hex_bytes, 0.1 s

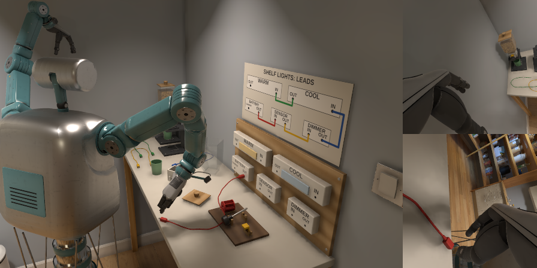R -133 642 957, -37 91 20, -48 0 -88, 13, tips 15 27 124, 16 67 125, 6 44 74. L -689 121 1557, 0 100 0, -34 0 -94, 96, tips 15 12 123, 21 -106 124, 4 -106 125. Base. Camera 706, 0 34 94, 100 0 0

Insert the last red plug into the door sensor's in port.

81380384A7F37FF7E4DCA800800800800800800800800800800800800800800800000800800800800800800800800800800800800
